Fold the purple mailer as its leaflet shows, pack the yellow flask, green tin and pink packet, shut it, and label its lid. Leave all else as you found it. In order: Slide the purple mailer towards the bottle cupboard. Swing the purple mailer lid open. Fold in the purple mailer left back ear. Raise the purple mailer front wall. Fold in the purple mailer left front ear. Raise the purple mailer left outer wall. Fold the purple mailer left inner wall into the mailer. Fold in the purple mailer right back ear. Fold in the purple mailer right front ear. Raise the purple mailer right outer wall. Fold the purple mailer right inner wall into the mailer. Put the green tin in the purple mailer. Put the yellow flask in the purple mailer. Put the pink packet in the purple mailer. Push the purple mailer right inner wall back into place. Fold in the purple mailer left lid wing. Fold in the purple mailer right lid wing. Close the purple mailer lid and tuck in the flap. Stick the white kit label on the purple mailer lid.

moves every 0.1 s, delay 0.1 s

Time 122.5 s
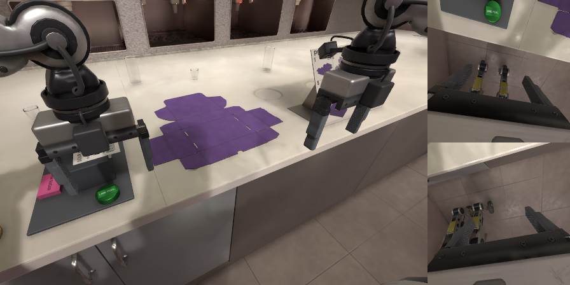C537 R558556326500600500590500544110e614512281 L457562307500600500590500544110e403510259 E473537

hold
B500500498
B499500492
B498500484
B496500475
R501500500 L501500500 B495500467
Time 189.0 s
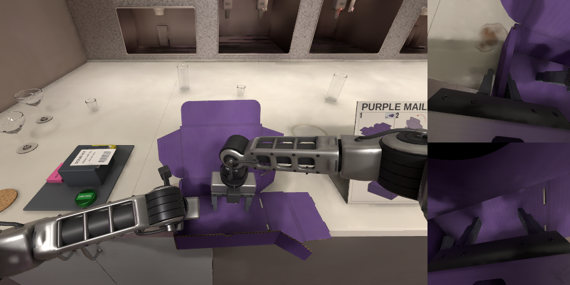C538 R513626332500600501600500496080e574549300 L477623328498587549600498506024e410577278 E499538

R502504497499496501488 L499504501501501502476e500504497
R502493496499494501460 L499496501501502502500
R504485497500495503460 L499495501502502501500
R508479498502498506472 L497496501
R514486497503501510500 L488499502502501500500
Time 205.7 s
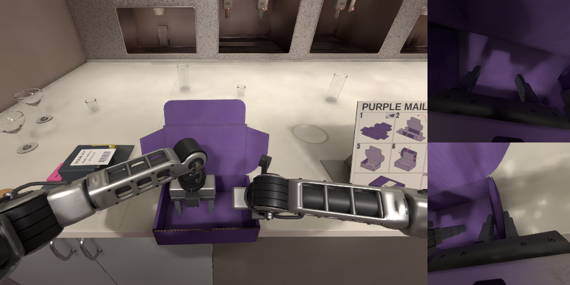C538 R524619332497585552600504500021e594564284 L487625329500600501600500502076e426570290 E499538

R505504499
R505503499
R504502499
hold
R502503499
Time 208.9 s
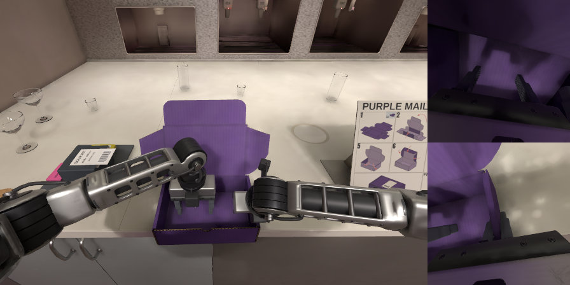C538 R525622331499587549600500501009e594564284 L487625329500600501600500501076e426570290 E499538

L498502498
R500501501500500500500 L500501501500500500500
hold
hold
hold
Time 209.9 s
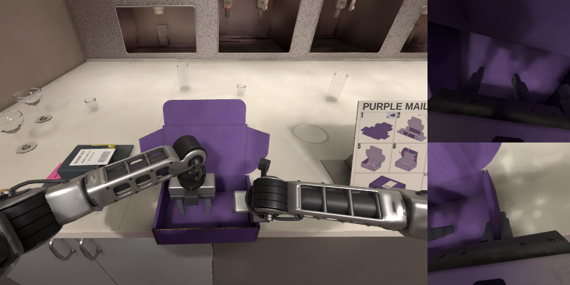C538 R525622331499587549600500501009e594564283 L487622328500600500600500501066e426570290 E499538

L496453494508500501505
R500495500 L490451490510500500500
R500488499 L483455487509500500503
R503485496 L473464483507500501500e465477495
R507487492 L464473478506500501503e456471489
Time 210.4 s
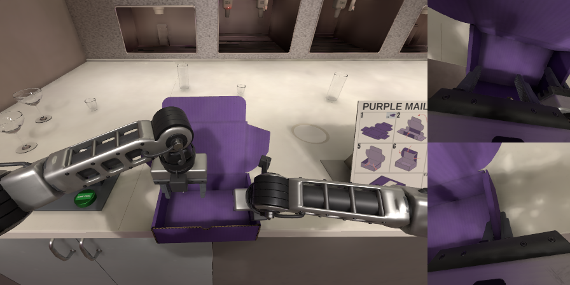C538 R525619330499587549600500502009e595563284 L481598324500599515600500501074e417561291 E499538

R512490487 L458479475505500500500e453477480
R515492483 L457481474504500500503
R517494480 L457481475504501500500
R517495480 L457481475504501501500
R517495480 L469487482
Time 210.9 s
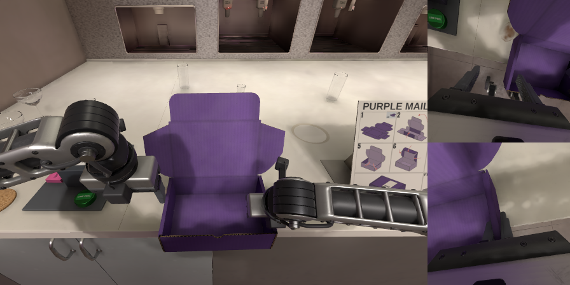C538 R533614322499587549600500502009e602560279 L459586311500597525600500500080e393550280 E499538

R517495481 L487495492
R518495481
R517495481500501500500 L500501501500500500500
R511496486
hold
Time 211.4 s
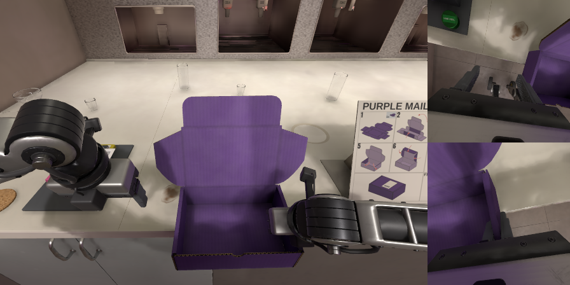C538 R542611312499587549600500501009e611556270 L453584308500597526600500500080e386547273 E499538

R501500500
hold
R500500500500500501500
hold
R500500500
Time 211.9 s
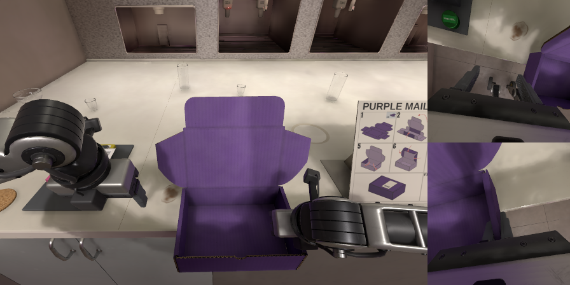C538 R542611311499587549600500501009e613556269 L453584308500597526600500500080e386547273 E499538

L501499498
hold
hold
hold
B500500499
B501500494
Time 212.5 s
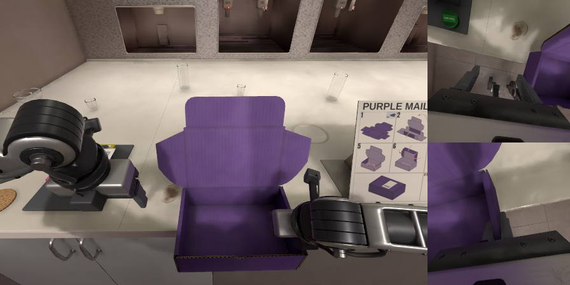C538 R542611311499587549600500501009e613556269 L454584307500597526600500500080e386547273 E499538

B502500487
B503500479
B503500472
R501500500 B504500465
B505500458
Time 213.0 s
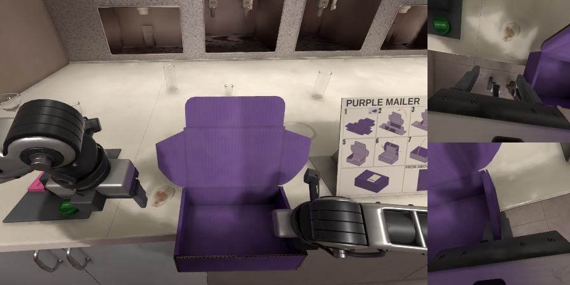C538 R542611311499587549600500501009e612556270 L454584307500597526600500500080e386547272 E499538

B506500452
R500500499 B507499446
L501500500 B508499440
B508500435
B509500430
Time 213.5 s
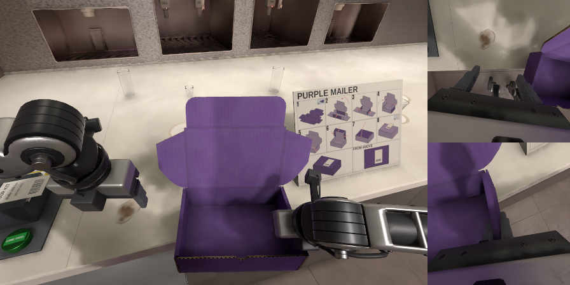C538 R542611311499587549600500501009e612556271 L454584307500597526600500500080e385547270 E499538

B509499426
B510499423
R501500500 B510499421
L500500500 B510499418
B510499416
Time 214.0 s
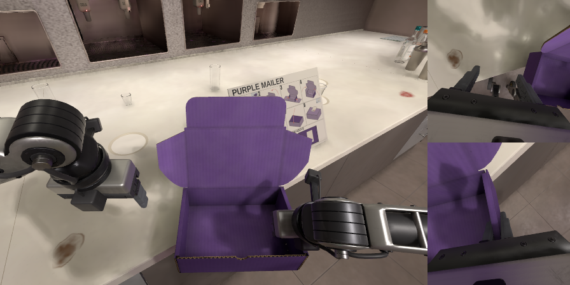C538 R543611311499587549600500501009e611556271 L454584307500597526600500500080e385547270 E499538

B510499415
B511500415
L500500500 B511500415
B511499416
B510499418
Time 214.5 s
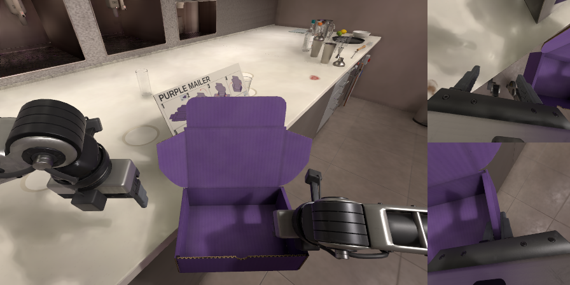C538 R543611311499587549600500501009e612556271 L454584307500597526600500500080e385547269 E499538

B510499421
B509499424
B509499427
B509500431
B508500436
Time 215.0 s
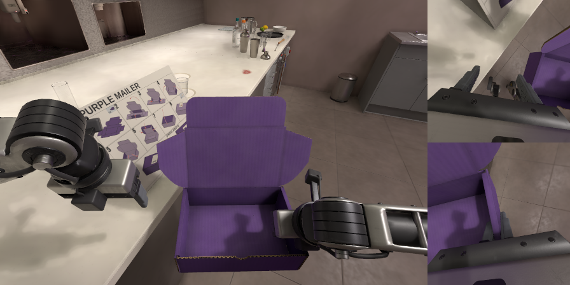C538 R543611311499587549600500501009e612556271 L454584307500597526600500500080e385547270 E499538

B507500441
B507499447
B506500453
R499500501 L499500500 B505500460
B504500466
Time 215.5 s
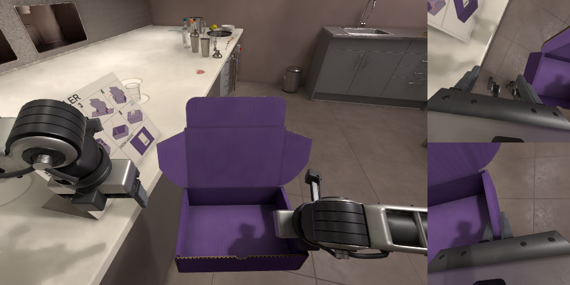C538 R543611311499587549600501501009e612556270 L454584307500597526600500500080e386547272 E499538

B503500473
B502500480
B502500488
R499499500 L499500499
B495500498
